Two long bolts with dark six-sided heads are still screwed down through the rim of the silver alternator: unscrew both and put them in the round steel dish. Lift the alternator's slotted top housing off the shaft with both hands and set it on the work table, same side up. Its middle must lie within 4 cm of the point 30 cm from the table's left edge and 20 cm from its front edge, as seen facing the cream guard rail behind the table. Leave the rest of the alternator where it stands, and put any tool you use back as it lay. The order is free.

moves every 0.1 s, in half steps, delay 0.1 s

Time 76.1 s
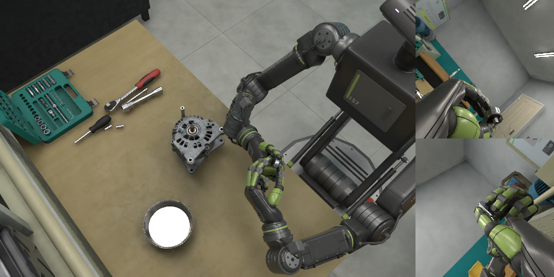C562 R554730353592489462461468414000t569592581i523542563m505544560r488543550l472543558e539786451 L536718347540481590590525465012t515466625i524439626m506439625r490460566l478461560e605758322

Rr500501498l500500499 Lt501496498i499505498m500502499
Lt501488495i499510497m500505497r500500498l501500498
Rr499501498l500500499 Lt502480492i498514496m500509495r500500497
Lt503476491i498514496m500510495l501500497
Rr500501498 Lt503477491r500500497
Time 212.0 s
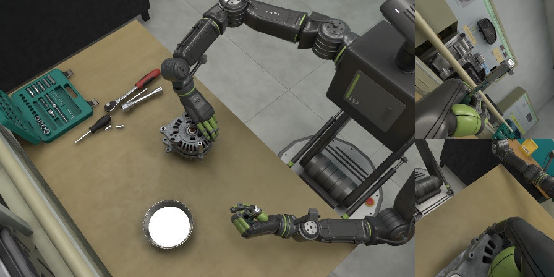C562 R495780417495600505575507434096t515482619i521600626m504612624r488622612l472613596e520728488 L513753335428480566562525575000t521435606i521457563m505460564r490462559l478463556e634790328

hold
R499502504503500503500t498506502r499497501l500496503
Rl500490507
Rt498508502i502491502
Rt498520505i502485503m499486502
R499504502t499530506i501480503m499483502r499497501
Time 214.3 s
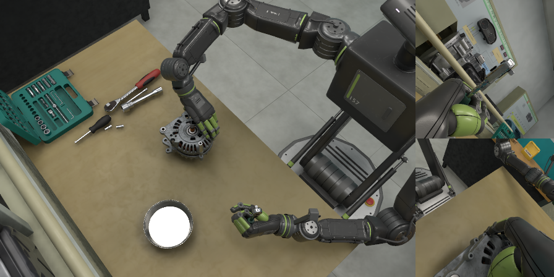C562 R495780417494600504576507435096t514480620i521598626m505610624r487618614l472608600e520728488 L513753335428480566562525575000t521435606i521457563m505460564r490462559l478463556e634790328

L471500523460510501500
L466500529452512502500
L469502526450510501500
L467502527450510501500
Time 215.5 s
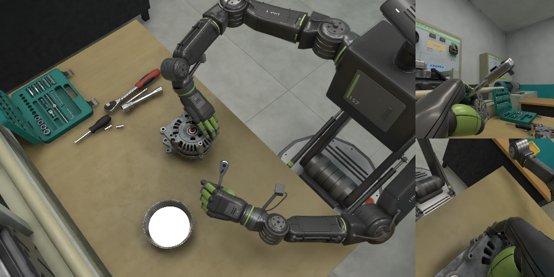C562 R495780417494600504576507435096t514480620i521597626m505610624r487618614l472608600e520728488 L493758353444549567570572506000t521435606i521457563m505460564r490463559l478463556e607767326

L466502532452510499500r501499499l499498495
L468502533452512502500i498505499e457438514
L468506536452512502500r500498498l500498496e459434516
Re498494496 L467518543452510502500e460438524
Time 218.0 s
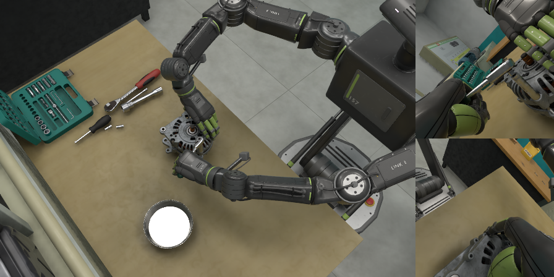C562 R495780417494600504576507435096t513480620i521597626m505610624r487618614l472608600e520727488 L477775372455587519567548443000t521435606i521457563m505460564r490463559l478464555e588741342

L502502504504504501500
L502500501
L503500500
L503500500e497492500
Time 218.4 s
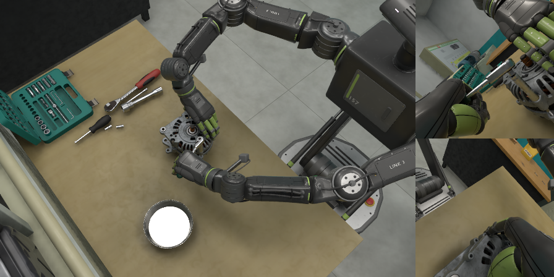C562 R495780417494600504576507435096t513480620i521598626m505610624r487618614l472608600e520727488 L477775373455586523566550443000t521435606i521457563m505460564r490463558l478464555e587742344

L502500501
L499498504
L499502507507500504500
L501502506513500506500
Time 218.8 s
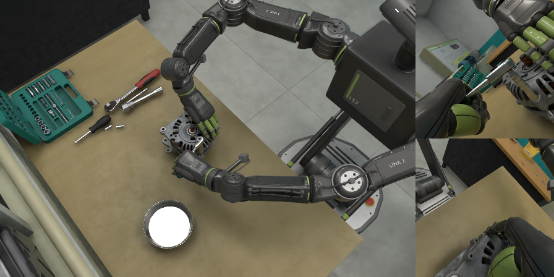C562 R495780417494600504576507435096t513480620i521598626m505610624r487618614l472608600e520727488 L476776374454586523566550443000t521435606i521457563m505460564r490463558l478464555e587742344

L502504501516500505500
L502502501516500505500
L500502503513500506500
L500502503513500506500
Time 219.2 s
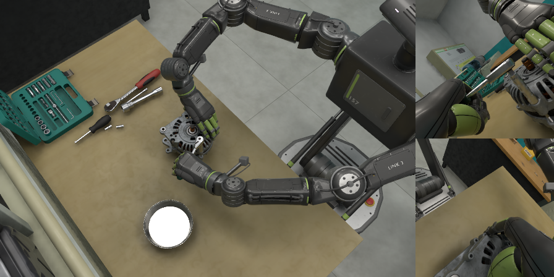C562 R495780417494600504576507435096t513480620i521597626m505610624r487618614l472608600e520727488 L476777375451581533563559450000t521435606i521457563m505460564r490463558l478464555e587746346

L502502501512500504500
L502502501507500504500
L502502501506500502500
L503500500506500502500
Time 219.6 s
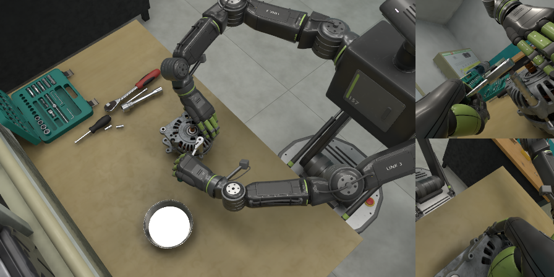C562 R495780417494600504576507435096t513480620i521597626m505610624r487618614l472608600e520727488 L476778375449576539561564454000t521435606i521457563m505460564r490463558l478464555e587748348

L503500497500500500500
L504500495496500499500
L504500498
hold
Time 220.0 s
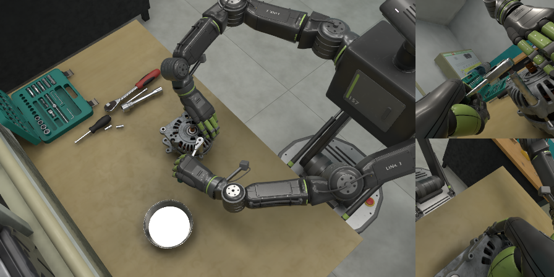C562 R495780417494600504576507435096t513480620i521598626m505610624r487618614l472608600e520727488 L476778375449576539561565455000t521435606i521457563m505460564r490463558l478464555e587748347

hold
hold
hold
L501498498494500498500
L503498497490500497500
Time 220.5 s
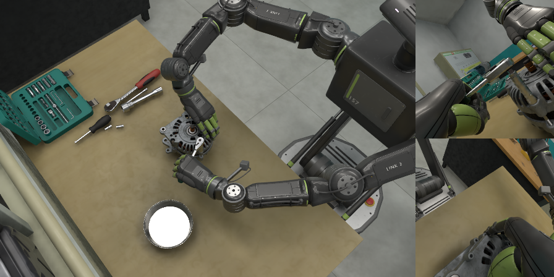C562 R495780417494600504576507435096t513480620i521597626m505610624r487618614l472608600e520727488 L476778375449577539562564455000t521435606i521457563m505460564r490463558l478464555e587748347

L501500498491502498500
L501500498493502499500
L501500498494500501500i500503501r500499501l500497499
L504502495496496499500i500504500l500496500
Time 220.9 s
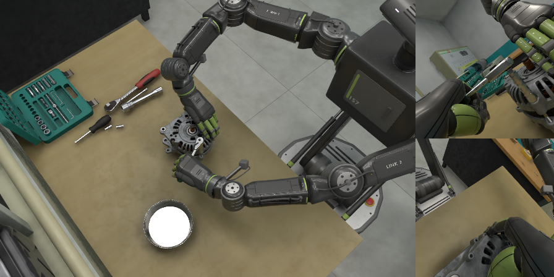C562 R495780417494600504576507435096t513480620i521598626m505610624r487618614l472608600e520727488 L476778375451580535563560451000t521435606i521457563m505460564r490463558l478464555e587746348

L504506498i499505499
L503506500496500502500l501497498
L502504501496502502500i498505499r501500498l501497496
L502504501i497505499r501500497l501498495
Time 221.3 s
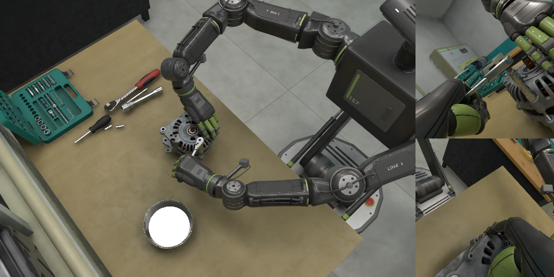C562 R495780417494600504576507435096t513480620i521598626m505610624r487618614l472608600e520727488 L476779374451581534564559451000t522435606i521456563m505460564r490462560l478463557e587746346

hold
hold
hold
hold
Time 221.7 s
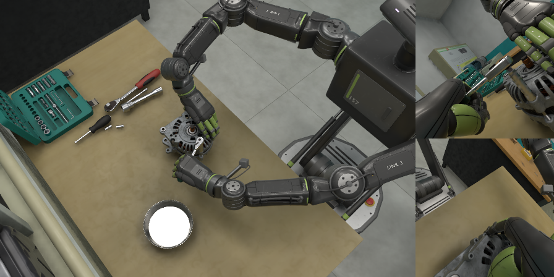C562 R495780417494600504576507435096t513480620i521597626m505610624r487618614l472608600e520727488 L476779374452581534564559451000t521435606i520456563m505460564r491463558l479464556e587746347

hold
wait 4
L503500500
L503498500
L501496498
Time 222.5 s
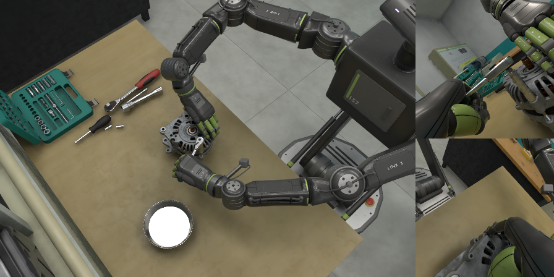C562 R495780417494600504576507435096t513480620i521598626m505610624r487618614l472608600e520727488 L476778374452581534564559451000t521435606i520456563m505460564r491463558l479464556e587746346

L500494500
L499494502
hold
L499496502502502507500
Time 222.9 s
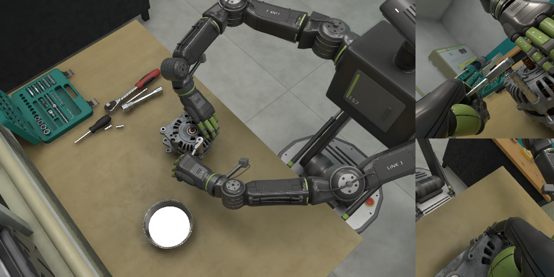C562 R495780417494600504576507435096t513480620i521598626m505610624r487618614l472608600e520727488 L476778374451581533564559450000t521435606i520457563m505460564r491463558l479464555e587746347

L499496502504500511500
L497496503506500512500
L497496500504500514500
L500496500504500514500
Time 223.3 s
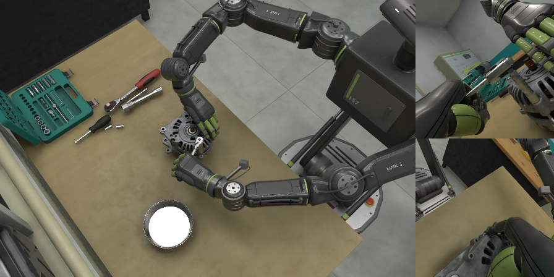C562 R495780417494600504576507435096t513480620i521598626m505610624r487618614l472608600e520727488 L475777375445575536558566452000t521435606i520457563m505460564r491463558l479464555e587748348

L501498498504500511500
L501500498504500508500
L502500501504500508500e504504498
L503502500
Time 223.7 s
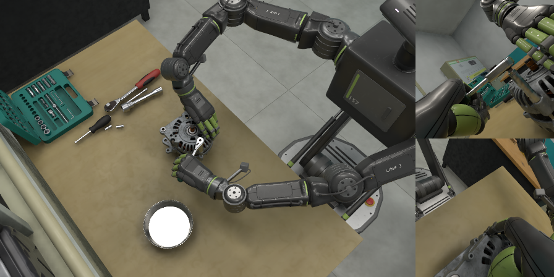C562 R495780417494600504576507435096t513480620i521598626m505610624r487618614l472608600e520727488 L474777375440570538554571455000t521435606i520457563m505460564r491463558l479464555e588751347

L504502498
L503502500
hold
hold
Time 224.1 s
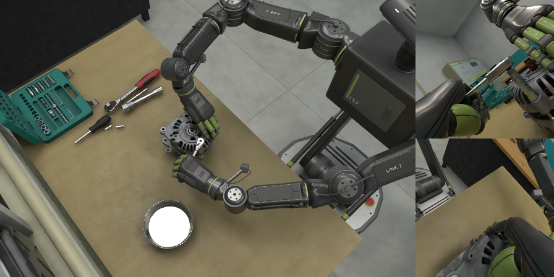C562 R495780417494600504576507435096t513480620i521598626m505610624r487618614l472608600e520727488 L474777375440570539554571455000t521435606i520457563m505460564r491463558l479464555e588751347

hold
R500508503506504502500 L504500495497492503500
R502508501 L506500489497486503500
L506502489
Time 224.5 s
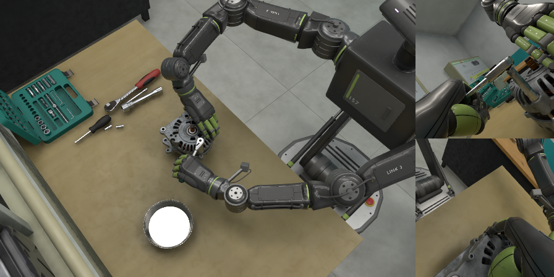C562 R495780417494600504575507434096t512480619i521597626m505610624r487618614l472608600e520727488 L475777374437570535555572457000t521435606i520457563m505460564r491463558l479464555e591754342

L504502495497496500500i501503501r498499501l498498498
Li501505500r497499502l497498498
Li502505499r497498502
L501500498497500503500i500505499
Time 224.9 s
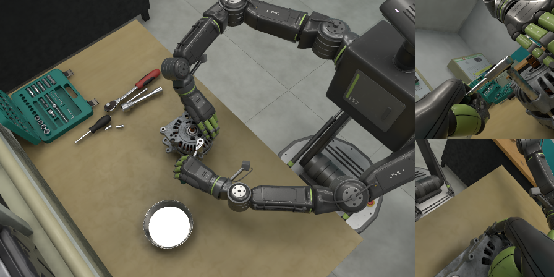C562 R495780417494600504575507434096t512480619i521597626m505610624r487618614l472608600e520727488 L475778373437570534557571458000t522435606i522457563m505460564r488462560l477464556e592754341

R499508502507502501500 L500500497497498503500i499505499r500499499
R502508501507506501500 L501500496497494503500i496505499r502500497l501497496
R503508500506508502500 L504502493497490503500
L504502493499492502500
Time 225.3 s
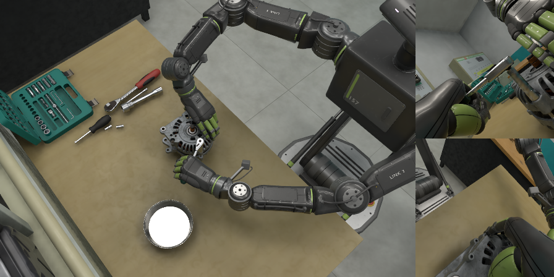C562 R496780417494600504573507432096t511480619i521597626m505609624r487618614l472608600e520727489 L475777373435570532557571460000t522435606i521457563m505460564r490462559l478464556e593755339

hold
hold
R502508501506506502500 L498502493496492502500i501503501r500500499l500498498
R503508500506510502500 L496502492496488502500i501504500l500498497
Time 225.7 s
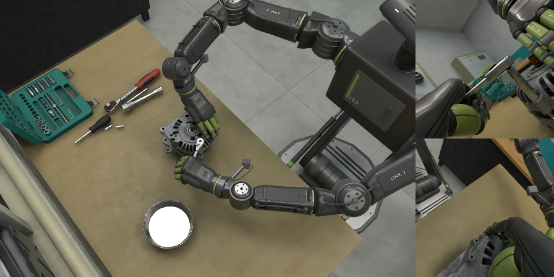C562 R496780417494600504573507432096t510479619i521597626m506609624r487618614l472608600e521727489 L475778373435570530559571462000t522435606i521456563m505460564r490462559l478463556e593755338

L498502493496490502500i501505499r500501499
Li499505499l500498496
Li499503501l500498495
Li499502501r500499498l500499494
hold
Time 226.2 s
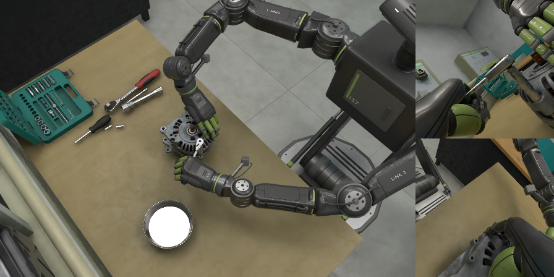C562 R496780417494600504571507430096t509479619i521597626m506609624r488618614l473608600e521727490 L474778372434570528560571463000t522434606i522456563m505460564r490463558l478464555e593755338

R501508498507508501500 L498502493496492502500i498503501r500499500l500498498
R504508498507512501500 L496502492496486502500i497505500r500498501l499497499
Li496505499l499496500
R501508498506506502500 L499502494497494503500r499498500
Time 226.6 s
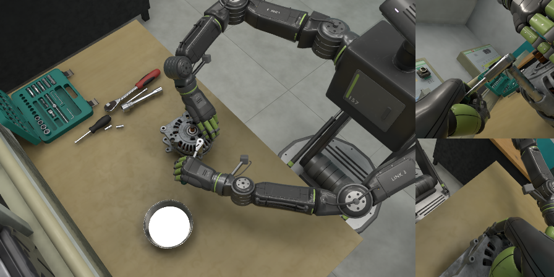C562 R496780417495600504569507428096t507479618i521596626m506609624r488618614l473608600e521727490 L474778372433570524562571466000t522434606i520456563m505460564r490462560l478463557e594754337

Lr499498499
L501500496i499505499r499498497l500498495
hold
hold
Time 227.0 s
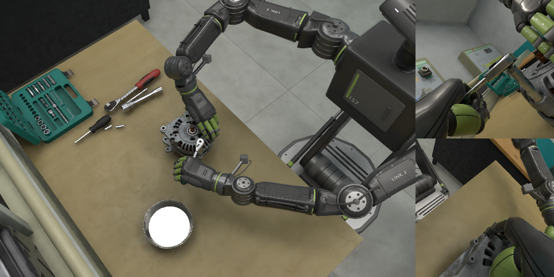C562 R496780417495600504569507428096t508479618i521596626m506609624r488618614l473608600e521727490 L474777372433570524562571466000t522434606i520456562m505460564r490462559l478463557e594755336

R501508498506508502500 L498502493496490502500i501503501r501501499l500499497
R504508498506512502500 L494502492496486502500i501505500l500498495
L495502493497488503500i501505499r502501498l500499494
hold
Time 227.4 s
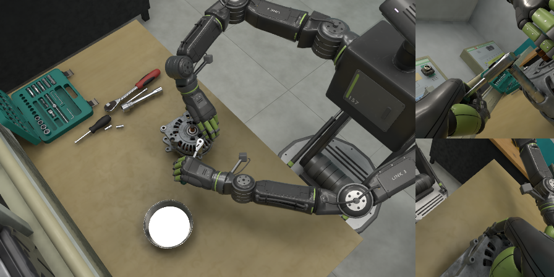C562 R497780417495600504567507426096t506479618i521596627m506609624r488618613l473608600e522728491 L473777371431570520563571469000t523434606i522456562m505460564r491463559l478464556e593754336

Li499505499r500499498l500499494
Li497505499r498498498
R501508498
R503508497506510502500 L495504493496490502500
R503508497506514499500 L488504493496484502500i499503501r500498501l499497500
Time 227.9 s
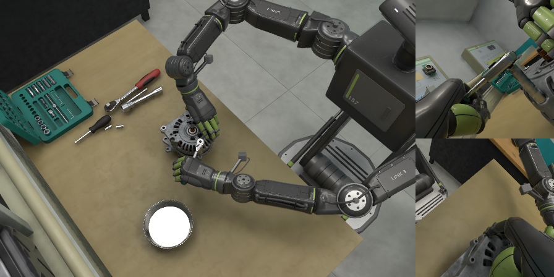C562 R497780417495600505567507426096t506479618i521596627m506609624r488618614l473608600e522728491 L473778371431570520563571469000t522434606i521456562m505460564r490463558l478465554e593753336

R503508497 L491502492i500504501l499496501
R503508497506508502500 Li500505499r500497501l500495502
Lr500497500
Lr499497498l501497497
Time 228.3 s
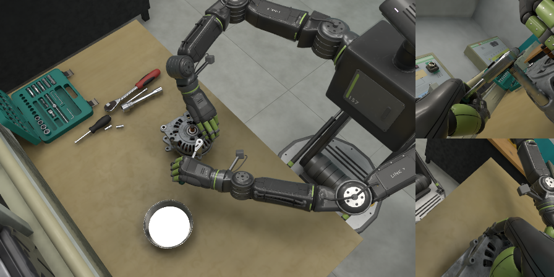C562 R497780416495600505564507424096t505478618i521595627m507609624r489618614l473608600e522728492 L471778370431570517565571472000t523434606i521456562m505460564r490462560l478463559e592752337

Li498505499r499498496l501499494
L499502494
R501508498507510501500 L494502495497490503500
R504508498507512501500 L488502493497484503500i499504501r500501498l498499494
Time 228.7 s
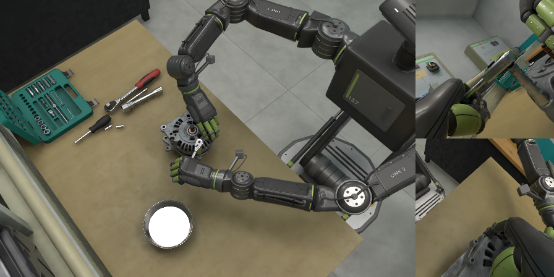C562 R497780416495600505564507423096t505478618i521595627m507609624r489618614l473608600e522728492 L471778370431570516565571472000t523434606i521456562m505460564r490462559l479463557e592752338

R503508497506510502500 L489502494i499505500l498500494
R501508498 L495504493496492502500r500500498l497500494
R501508498 Li499503501r500498498l498499494
Lr500497498l500499494
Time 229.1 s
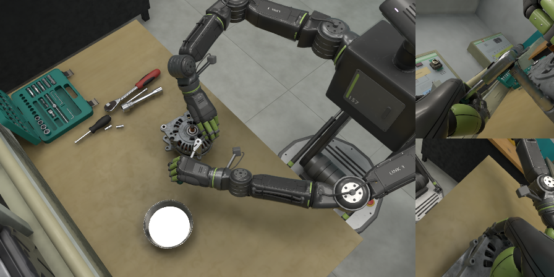C562 R497780416495600505562507422096t504478617i521595627m507608624r489618614l474608600e522728492 L469777370430570514566571474000t523434606i521456562m505460564r490464559l477465556e591750339

R501508498506508499500 Li500502501r500496499l502498494
R503508497506512499500 L498504493497488503500
R503508497506514502500 L498504490497482503500
R503508497506512502500
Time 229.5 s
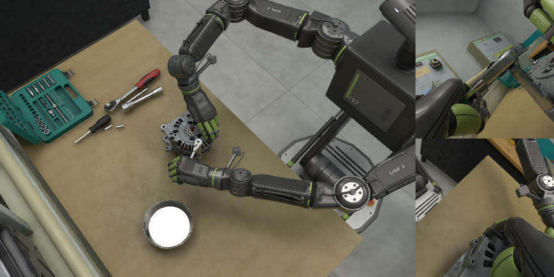C562 R498780416495600505561507421096t502478617i521594627m507608624r489618614l474608600e522728493 L469777370430570512567571476000t523433606i522454562m505460564r491463559l479465555e591748338

Lt503483485r499499498l500496499
Lr498498498l500496500
Lr498498497l500496500
L497504495496490502500l500497498
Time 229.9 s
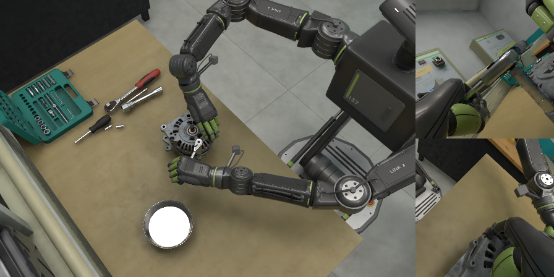C562 R498780416495600505560507420096t501478617i521594627m507608624r489618614l474608600e523728493 L469777370430570511567571478000t523433605i522454562m505460564r490463560l479463558e591747338

R503508497504512501500 L495504493496486502500t503483485r499498495l501498495
R503508497504516501500 L494504492497482503500r500498495l501499494
R503508497
Rt510535510i500490501m497487501l499495503 L496504492r501499499l499499495
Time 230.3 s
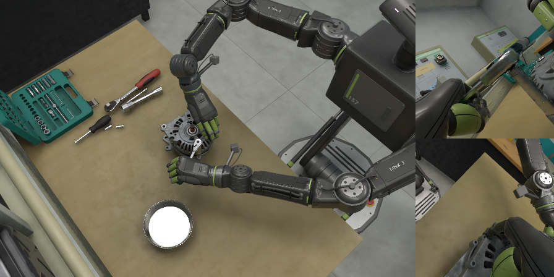C562 R498780416495600505557507418096t499478616i521593627m508608624r490618613l474607600e523728494 L469777369430571508568570481000t523433606i522454562m505460564r490463559l479463558e590745338

Ri500489501l499494504 Lm500500499r501498499l499499494
Rt512535510m498487501 L496504492497488503500r500497498
Rt512535511i500489501 Lm500499499
Ri500488501m498487502 L497504495l500499494
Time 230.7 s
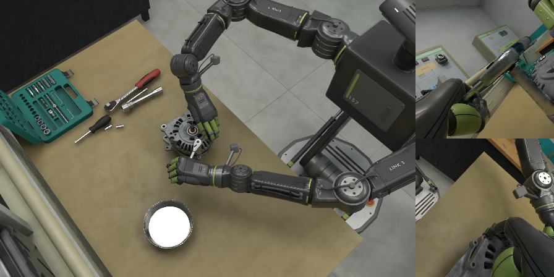C562 R498780416495600505557507418096t499478616i521593627m508607624r490618614l475607600e523728494 L469777369430571508568570480000t523433606i522454562m505460564r491463560l478464558e590745338

R501508498506510499500l499494504 Lr499497496l501499494
R503508497506514499500 L496504492497484503500
R503510497506516499500 L495504491497480503500
hold
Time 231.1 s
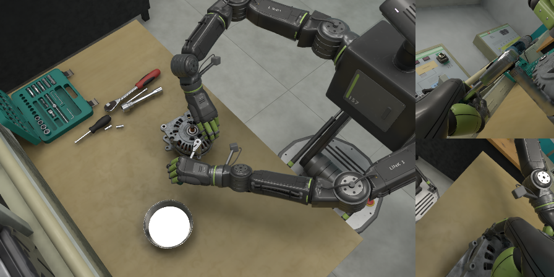C562 R499779416495600506555507417096t498476615i522591627m509606625r490617614l475606601e523728494 L469777369430571506569570482000t523433606i522454562m505460564r490463560l479464558e590744339

L496504492
R500510497 Lm500500501r500499498l499499495
Lm500501501r500498497l500499494
R500510497504512501500 L496504492497484503500r499497497
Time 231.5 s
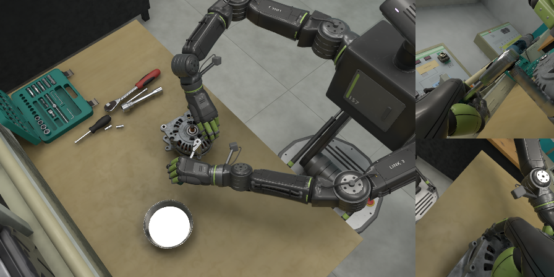C562 R499779416495600506555508417096t497476615i522590628m509605625r490617614l475606601e523728494 L469777369429571506569570482000t523433606i522454562m505460564r490463560l479464558e589744339

R501510496504516501500 L498504490496480505500
R503510497504518498500 L499504489496478505500m500500499r499497496e497498510
R501510496504516498500 L499506489496480502500e496500512
hold
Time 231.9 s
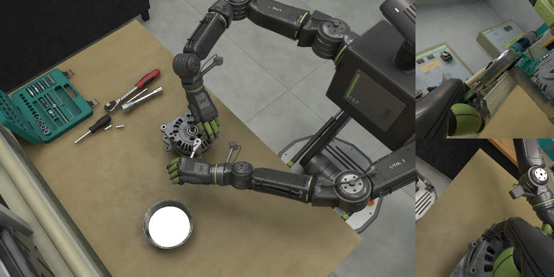C562 R499779416495600507552508415096t495476614i522589628m510604626r491617614l476606601e523728494 L469777368429571503570570485000t523433606i522454562m505460564r490463560l479464558e590743338

hold
hold
R501510496503516500500 L498504490499480504500
R501510496503520500500 L500504487499476504500
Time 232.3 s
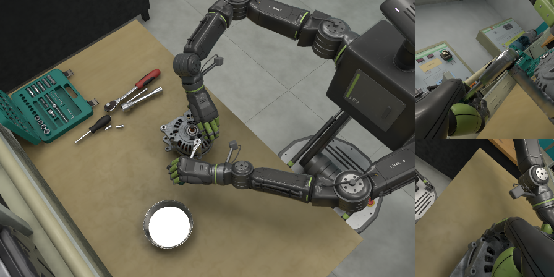C562 R499779416495600507552509415096t494476614i522588628m510604626r491617614l476606601e524727495 L469777368429571502570570486000t523433606i522454562m505460564r490463560l479464558e590743338

R501510496503518497500 L500504487497478503500
Ri500492500m496489501l498494503
Ri500493500m497490500l499496502
Ri500494500m498490500
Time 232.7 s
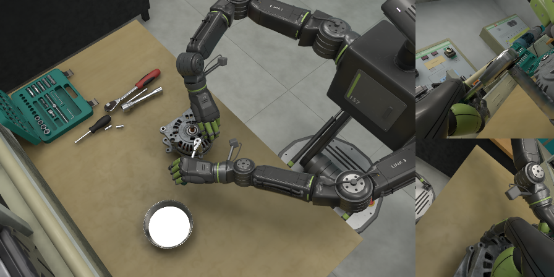C562 R500778415494599509548511413091t495483618i522580628m509599626r490614615l474601604e524727495 L470777368429571499570570489000t523433606i522454562m505460564r490464559l479464558e590742338

Ri500494500m498489500 L492506488
Ri500493499m498488500 L495506491496490502500
Ri500491499m498487500 L498504490496494502500
L498504490496496502500
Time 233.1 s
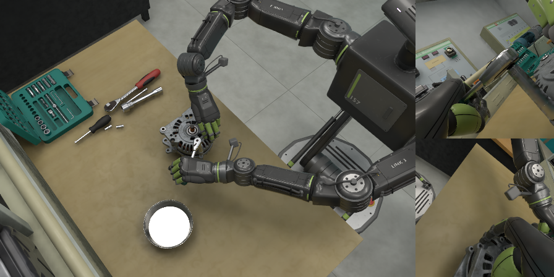C562 R500778415493599510548512413088t496484618i522577628m511598626r490613615l475600604e524727495 L471777368429571500570570488000t523433606i522454562m505460564r490464559l479464557e590742338

R493522502 L498504490496496505500
L498504490e504516498
Le502512501
hold
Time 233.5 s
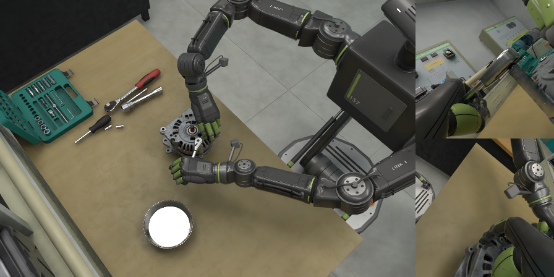C562 R500778415493599510548512413088t496484618i523576628m511597626r490613615l475600604e524727495 L471777368429570501570571487000t523433606i522454562m505460564r490464559l479464557e590743337

L496504492496494502500
hold
hold
R495520503 L499506492496500502500
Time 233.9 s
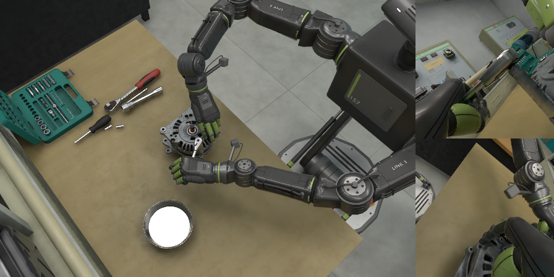C562 R500778415493599510548512413087t496484618i523576628m511597626r490613615l475600604e524727495 L471777368429570500570571487000t523433606i522454562m505460564r490464559l479465557e590743337

L504506493496504502500
L504506493497502503500
Lm500499500r500497499l500498497
L498504493496498502500m500498500r500496499
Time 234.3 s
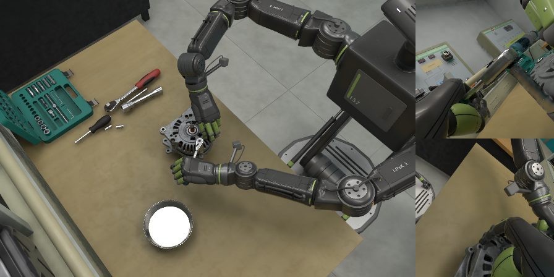C562 R500778415493599510548512413087t496484618i522576628m511596626r490613615l475600604e524727495 L472777368429570503569571485000t523433606i522454562m505460564r490464560l479465557e591744335

hold
Lm500498499
Rt512521508i500495500m498492500r498496502 Lr499497496l500498495
R495518503t504507503i500498500m499497500r499499501 L498504499497502503500m500500498r499498495l500499494
R495514503t500499500i500501500m500501500r500501499l500501499 L499504502497506503500
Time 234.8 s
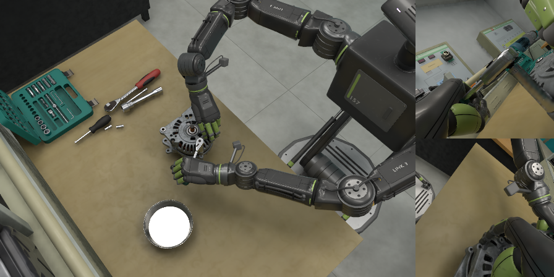C562 R500778415493599510547512413087t495484618i523576628m511597626r490613616l475600604e524727495 L472777368429570503569571484000t523433606i522454562m505459564r490463560l479465557e591744335

R495508503t501497498i500503499m500503500r500503497l500503498 L498504499496506502500
R495502503t502495497i500506499m500505500r499503497l500504498 L498504499496502502500
R496498502t509489496i499524496m498516494r498513491l498516489
R498494499t519481489i500544488m495530483r497514491l495522481
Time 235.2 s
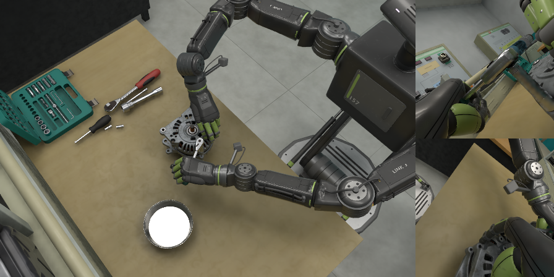C562 R500778416495599509546510412096t494479614i523581627m512602626r490618612l475605602e524727495 L471778369429571506569570483000t523433606i522454562m505459563r490464559l478466556e591744335

R501494498t523481485i499556469m492530479r498512492l496517485
Rt515489488i498530481m494514489r499504497l498507492
Rt504499498i499509491m497504496r500501500l499503497
Rt499501501i499496502m499499501
